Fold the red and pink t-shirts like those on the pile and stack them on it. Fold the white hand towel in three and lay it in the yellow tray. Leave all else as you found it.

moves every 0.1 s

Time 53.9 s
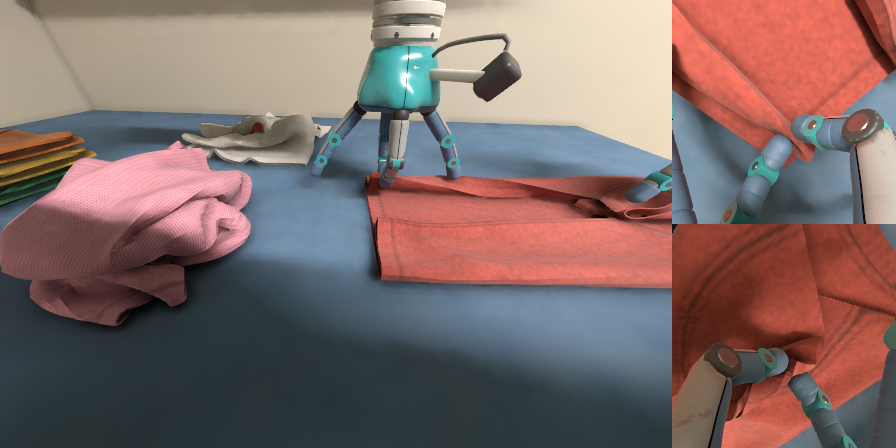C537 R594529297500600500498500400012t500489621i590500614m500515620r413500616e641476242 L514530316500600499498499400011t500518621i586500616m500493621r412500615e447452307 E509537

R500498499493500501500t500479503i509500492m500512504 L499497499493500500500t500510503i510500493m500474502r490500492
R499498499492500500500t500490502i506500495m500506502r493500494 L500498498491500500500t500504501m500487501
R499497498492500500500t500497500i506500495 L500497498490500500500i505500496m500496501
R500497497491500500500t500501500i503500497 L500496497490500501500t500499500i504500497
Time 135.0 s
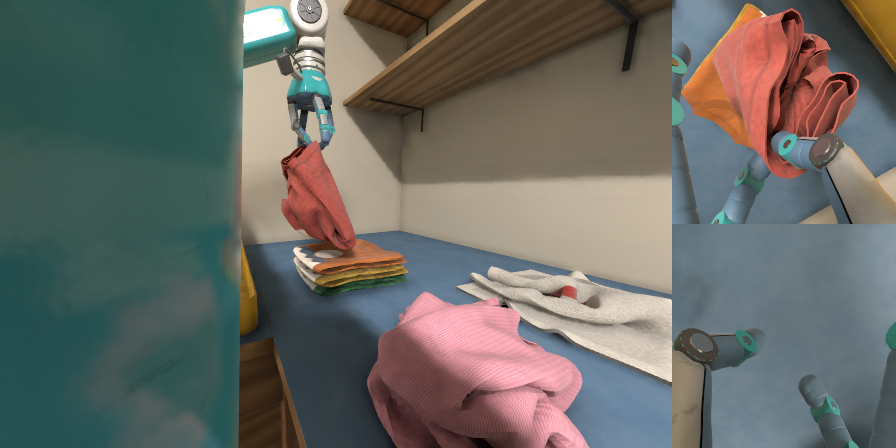C508 R630509210500600499403500476034t500476623i591500613m500524623r404500609e603455143 L486479365500600500410500456000t500498621i575500622m500485620r424500622e422452346 E560509

L495500497
L493501495
L492501493
L490501491
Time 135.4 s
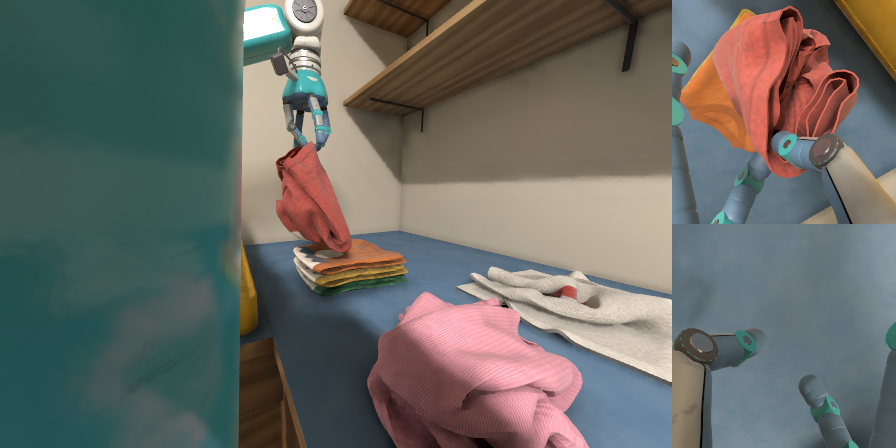C508 R630509210500600499403500476034t500476623i591500613m500524623r404500609e603455143 L484480363500600500410500456000t500498621i575500622m500485620r424500622e420452345 E560509

L488501490
L487502489
L487502489
L488502490
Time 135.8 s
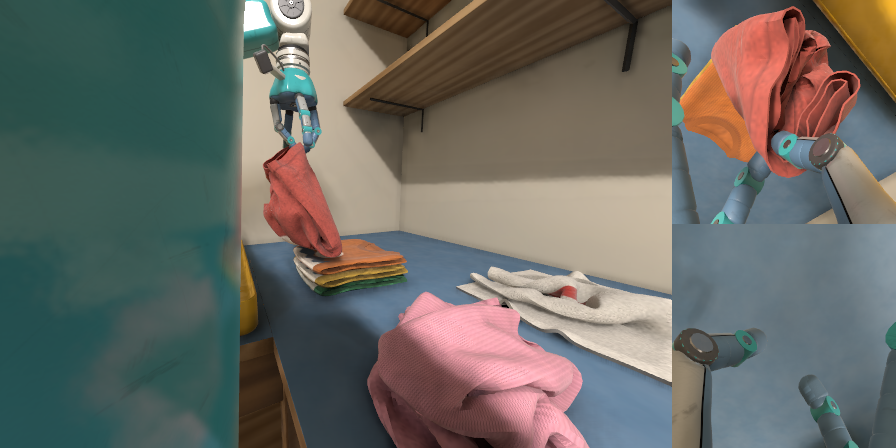C508 R630509210500600499403500476034t500476623i591500613m500524623r404500609e603455143 L479481358500600500410500456000t500498621i575500622m500485620r424500622e414452341 E560509

L489501491
L491501493
L493500495
L496500496
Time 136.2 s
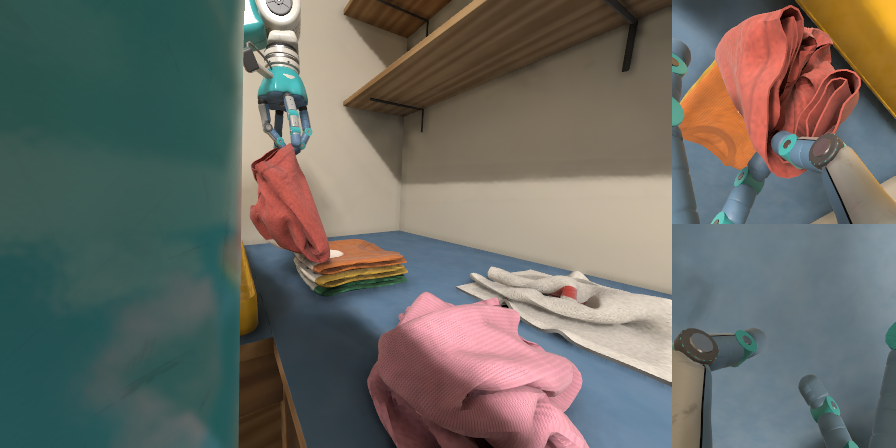C508 R630509210500600499403500476034t500476623i591500613m500524623r404500609e603455143 L476482355500600500410500456000t500498621i575500622m500485620r424500622e410452337 E560509

L498499498
hold
hold
hold
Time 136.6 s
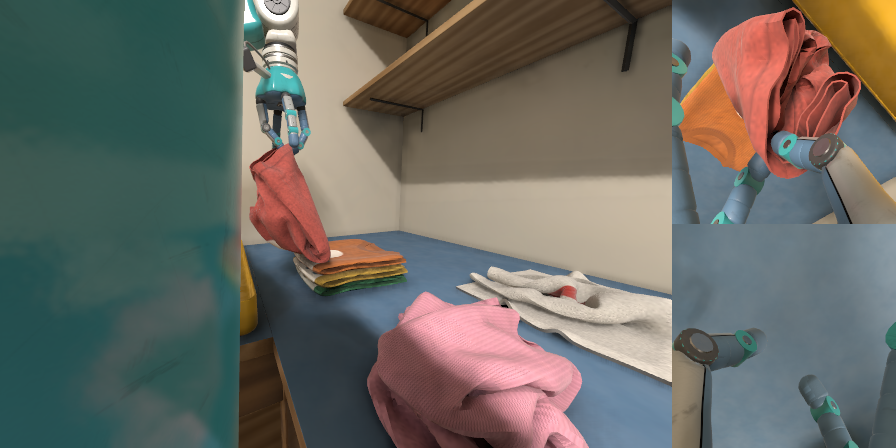C508 R630509210500600499403500476034t500476623i591500613m500524623r404500609e603455143 L475483355500600500410500456000t500498621i575500622m500485620r424500622e410452337 E560509

hold
hold
hold
hold
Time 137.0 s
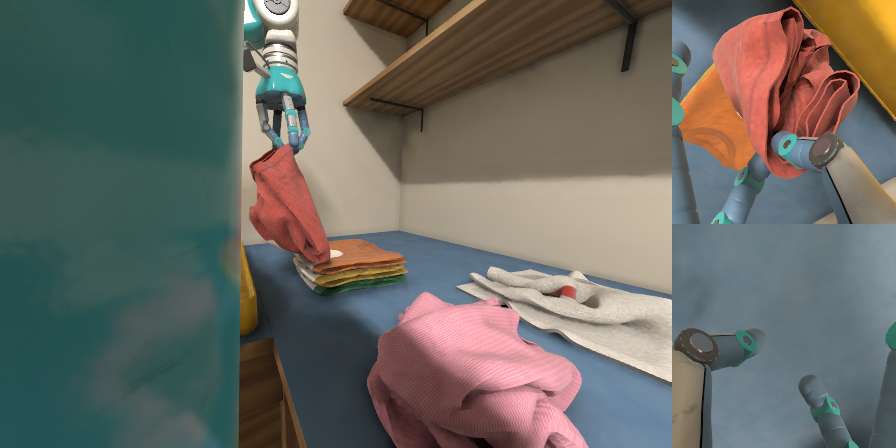C508 R630509210500600499403500476034t500476623i591500613m500524623r404500609e603455143 L475482355500600500410500456000t500498621i575500622m500485620r424500622e410452337 E560509

hold
hold
hold
hold
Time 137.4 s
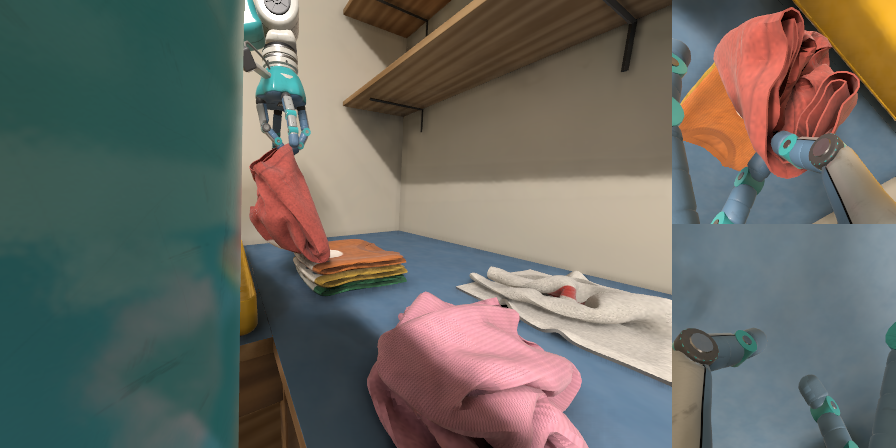C508 R630509210500600499403500476034t500476623i591500613m500524623r404500609e603455143 L475482355500600500410500456000t500498621i575500622m500485620r424500622e410452337 E560509

hold
hold
hold
L499502500
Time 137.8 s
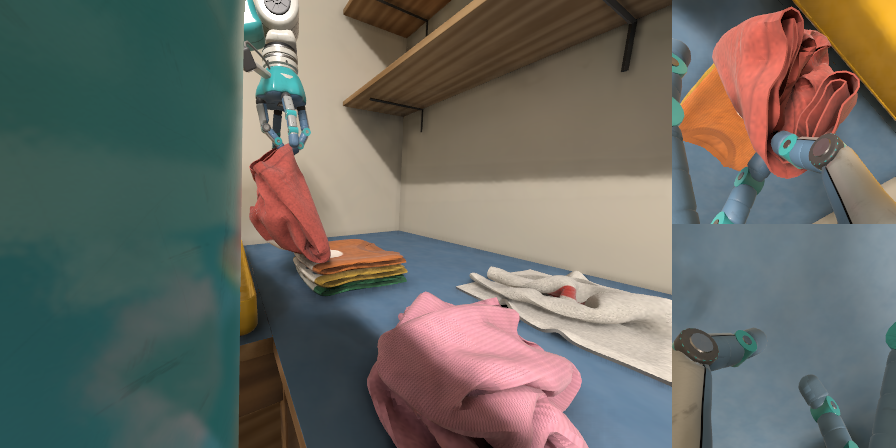C508 R630509210500600499403500476034t500476623i591500613m500524623r404500609e603455143 L475482355500600500410500456000t500498621i575500622m500485620r424500622e410452337 E560509

L499506500
L500507500
L501506500501501500500
L501504501
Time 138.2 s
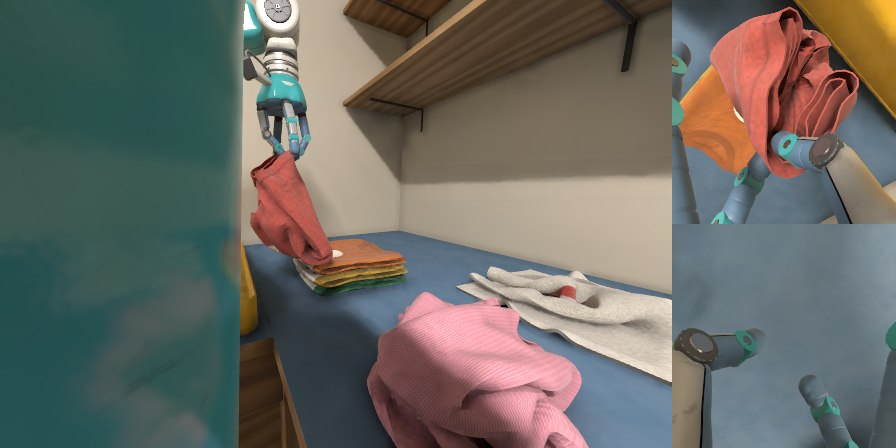C508 R630509210500600499403500476034t500476623i591500613m500524623r404500609e603455143 L475486355500600500410500457000t500498621i575500622m500485620r424500622e409452336 E560509

L502502501
L504500502499500501500
L508499504499500502500
L512499506499500502500
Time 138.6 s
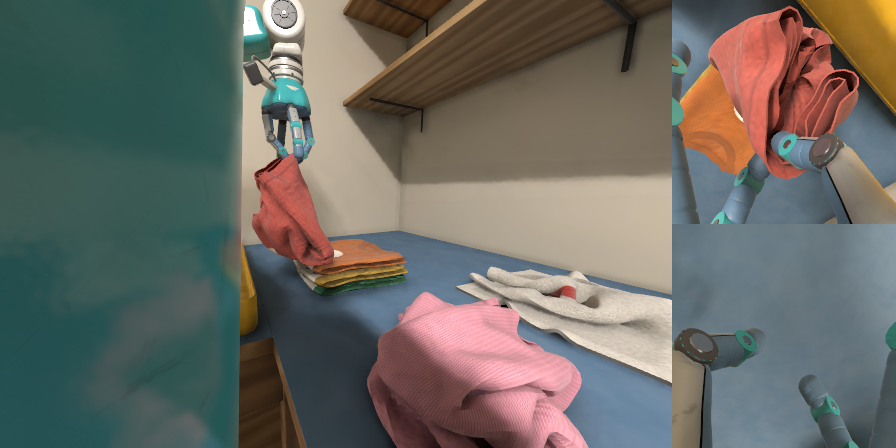C508 R630509210500600499403500476034t500476623i591500613m500524623r404500609e603455143 L477486356498600500410498457000t500498621i575500622m500485620r424500622e412452338 E560509

L515499507499500503500
L515499508498500503500
L516499508498500503500
L515499508499500503500
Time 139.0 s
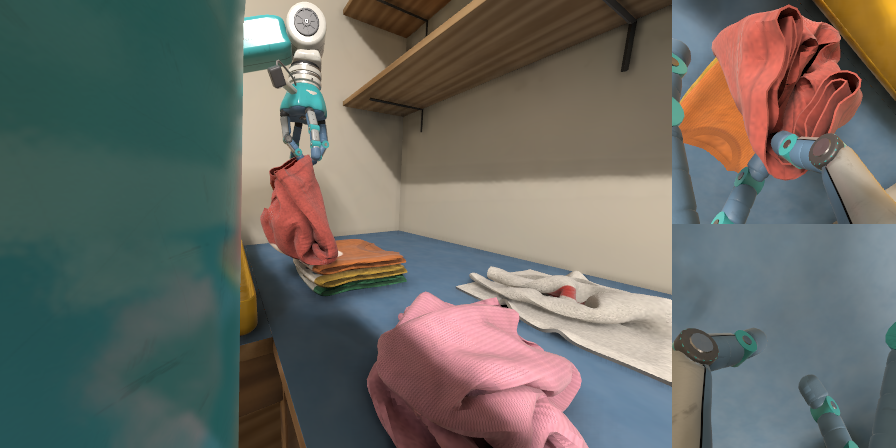C508 R630509210500600499403500476034t500476623i591500613m500524623r404500609e603455143 L484487360494600497410493457000t500499621i575500622m500485620r424500622e420452345 E560509

L515500508499500503500
L515501508499500503500
L516502508499500503500
L516503508499500503500
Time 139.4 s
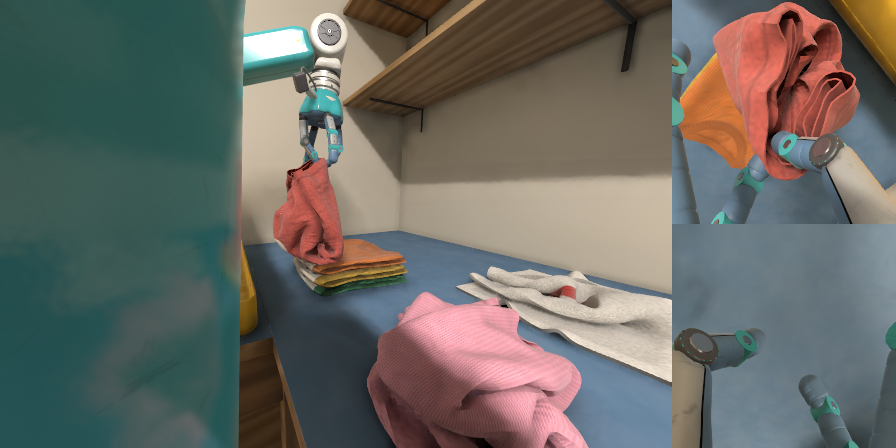C508 R630509210500600499403500476034t500476623i591500613m500524623r404500609e603455143 L491487363489599495410488457000t500499621i575500622m500485620r424500622e429453350 E560509

L515503508498500503500
L515504508498500503500
L515505507499501504500
L515505507499501504500
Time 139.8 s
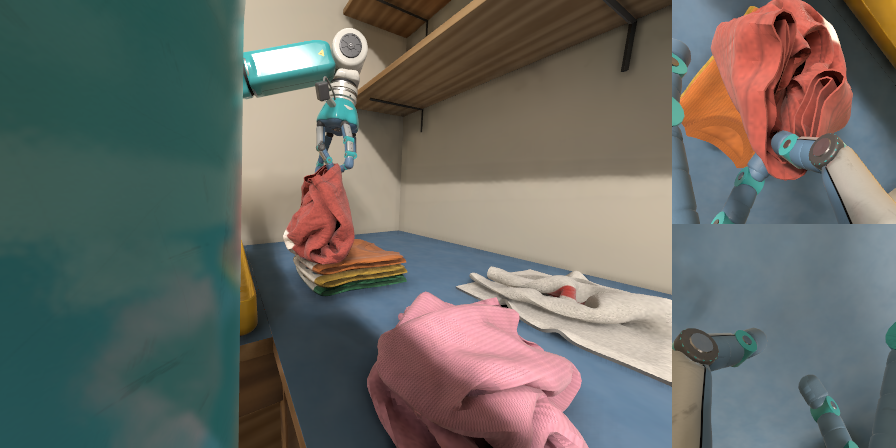C508 R630509210500600499403500476034t500476623i591500613m500524623r404500609e603455143 L497490367484598493411483458000t500499621i575500622m500485620r424500622e439455355 E560509

L515505508499500503500
L514506507499500503500
L513506507499500503500e519501504
L513507507499500503500
